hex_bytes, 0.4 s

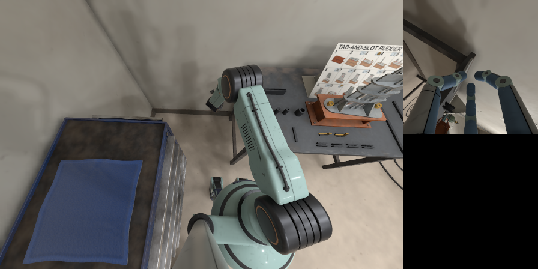R 200 708 645, 52 27 81, 18 -96 20, 18, tips 0 -18 147, 14 9 147, -15 9 147. Base. Camera 1500, 0 93 37, 100 0 0

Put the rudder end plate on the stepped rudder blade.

61975D98F50D4C4812DE9800800800800800800800800800800800800
